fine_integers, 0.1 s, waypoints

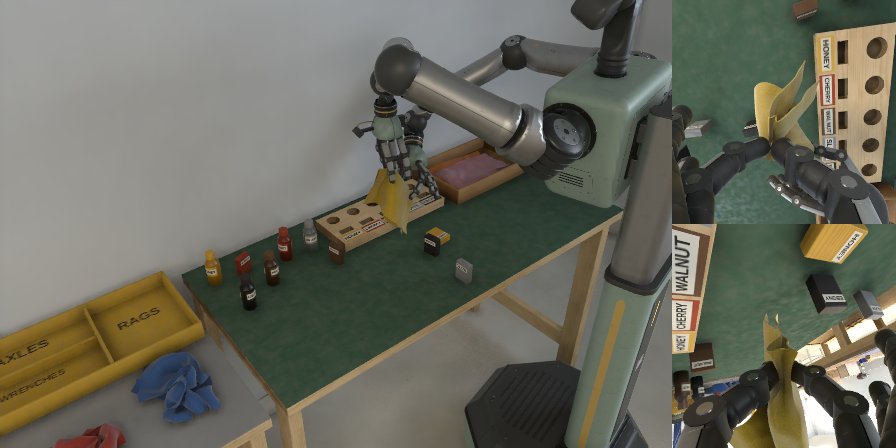R 524 95 140, -40 66 -64, -92 -34 22, 0, tips 0 -11 146, 23 77 145, 0 7 148, -23 78 145. L 520 208 293, -2 2 -100, 91 -42 -3, 0, tips 0 -1 143, 23 -78 145, 0 -19 146, -23 -78 145. Base. Camera -354 1331 1083, 57 -59 -57, -75 -66 -6
52410,9460,14011,-20512,15915,11369,0,0,-1072,14581,2303,7732,14474,0,652,14816,-2303,7789,14462,51987,20841,29292,-26234,-16704,65,0,0,-122,14339,2303,-7794,14493,0,-1861,14565,-2303,-7774,14469,0,0,0

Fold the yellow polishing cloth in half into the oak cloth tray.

52935,5852,15770,-20846,16332,10714,0,0,117,14054,2303,7742,14466,0,-1078,13949,-2303,7753,14477,52291,19119,29036,-25960,-17180,37,0,0,-657,14120,2303,-7778,14500,0,-888,14256,-2303,-7752,14478,-4,26,5
